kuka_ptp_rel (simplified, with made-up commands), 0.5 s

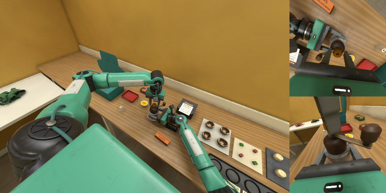R joints 33 -7 -52 64 -90 44 -74, 544 289 58, -2 97 -25, 100 2 0, 73. L joints 64 54 -72 109 -106 92 -106, 543 285 144, 0 0 -100, -36 93 0, 41. Torso joints 774. Base. Head 37 44. Camera 122 52 689, 57 42 -70, 60 -80 0

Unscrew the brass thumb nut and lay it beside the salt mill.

R: GRIP(65.0)
L: PTP_REL {A1 1.20, A2 0.43, A3 -1.64, A4 -0.11, A5 0.75, A6 -1.31, A7 -31.60}
L: GRIP(21.4)
